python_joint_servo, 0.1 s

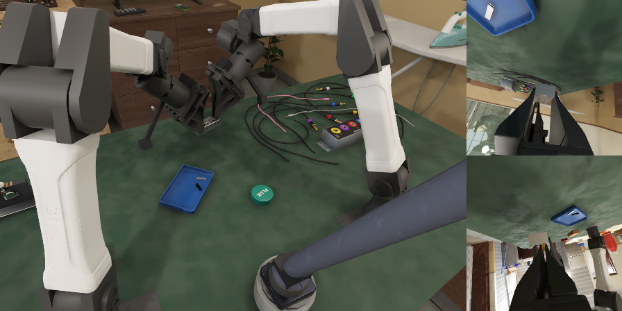R joints 22 32 73 67 40 -76, 423 -46 908, -20 74 -64, -98 -22 5, 5. L joints 29 20 96 31 54 -37, 416 12 887, 10 -72 -68, 98 19 -6, 29. Camera -145 192 1307, 67 -35 -66, -42 -91 5
right.servo_j([0.379, 0.555, 1.276, 1.169, 0.704, -1.321])
right.gripper.move(0.005)
left.servo_j([0.510, 0.355, 1.677, 0.540, 0.950, -0.649])
left.gripper.move(0.029)

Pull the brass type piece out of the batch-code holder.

right.servo_j([0.379, 0.573, 1.239, 1.206, 0.711, -1.318])
right.gripper.move(0.000)
left.servo_j([0.510, 0.355, 1.676, 0.534, 0.945, -0.649])
left.gripper.move(0.019)
